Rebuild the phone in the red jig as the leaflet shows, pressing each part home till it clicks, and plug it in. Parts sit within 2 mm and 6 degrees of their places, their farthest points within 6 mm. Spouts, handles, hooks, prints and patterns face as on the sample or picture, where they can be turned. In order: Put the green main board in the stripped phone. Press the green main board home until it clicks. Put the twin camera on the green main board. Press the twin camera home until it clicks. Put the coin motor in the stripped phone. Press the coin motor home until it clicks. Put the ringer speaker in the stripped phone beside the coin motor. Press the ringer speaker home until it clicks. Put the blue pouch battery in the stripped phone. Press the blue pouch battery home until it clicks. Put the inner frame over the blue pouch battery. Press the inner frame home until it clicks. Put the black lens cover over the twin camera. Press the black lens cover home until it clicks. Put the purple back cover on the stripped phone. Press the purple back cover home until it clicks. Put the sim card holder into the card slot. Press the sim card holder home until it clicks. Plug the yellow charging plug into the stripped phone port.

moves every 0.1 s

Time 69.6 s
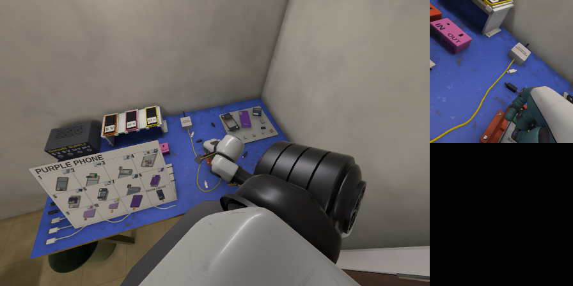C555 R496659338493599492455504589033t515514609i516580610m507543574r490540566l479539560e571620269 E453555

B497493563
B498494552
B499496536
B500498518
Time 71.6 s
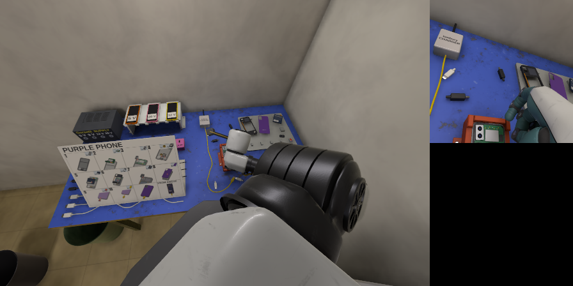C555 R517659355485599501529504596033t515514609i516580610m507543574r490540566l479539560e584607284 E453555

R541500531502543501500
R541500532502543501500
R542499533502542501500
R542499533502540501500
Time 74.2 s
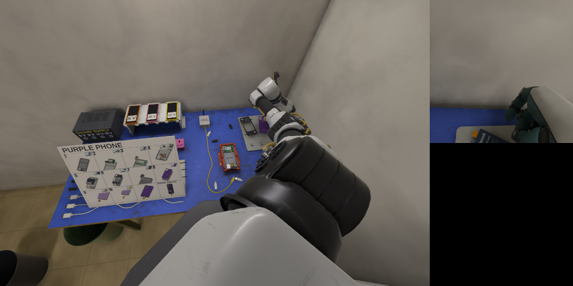C555 R591660412510596528594500467033t515514609i516580610m507543574r490540566l479539560e557598327 E453555

R500496497
hold
hold
hold
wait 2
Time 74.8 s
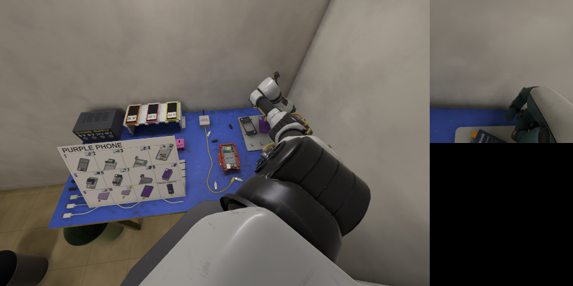C555 R591660412510596528594500467033t515514609i516580610m507543574r490540566l479539560e558598326 E453555

Re503504501
R499496498e508507500
Re512510500
Re514509500
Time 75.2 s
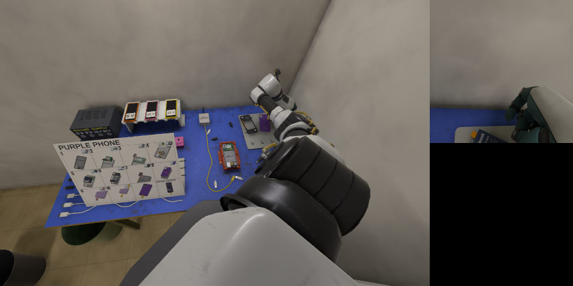C556 R592655411510596528594500467033t515514609i516580610m507543574r490540566l479539560e562595326 E453555

R500497498e515509500
Re516508501
Re515507502
Re515505503
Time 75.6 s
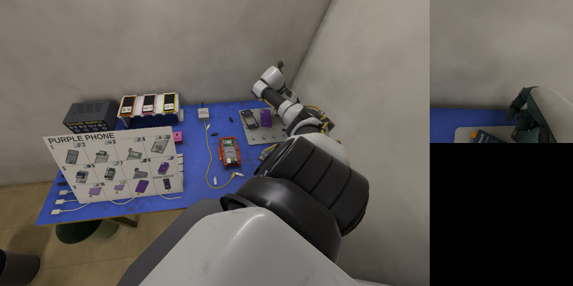C556 R593647410510596528594500467033t515514609i516580610m507543574r490540566l479539560e570590324 E453555

Re515502503
Re514500503
Re513497504
Re512493505
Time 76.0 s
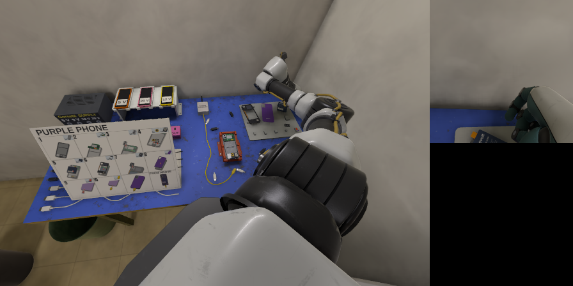C557 R594639409510596528594500467033t515514609i516580610m507543574r490540566l479539560e578581324 E453555

R500498498e510492505
Re506492504
Re504495503
hold
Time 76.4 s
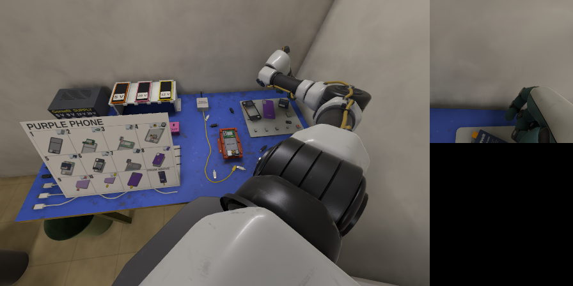C557 R595634408510596528594500467033t515514609i516580610m507543574r490540566l479539560e582572324 E453555

hold
hold
R500504496
R501510496
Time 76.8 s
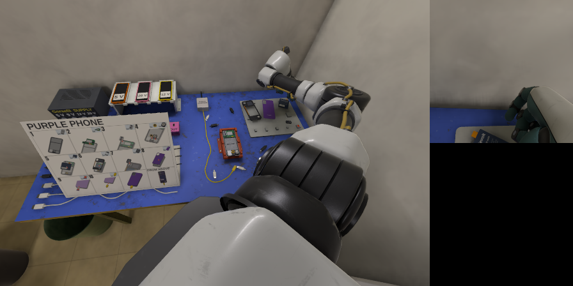C557 R596635408510596528594500467033t515514609i516580610m507543574r490540566l479539560e582572324 E453555

R501517496
R501520497
R499519497
R499513498
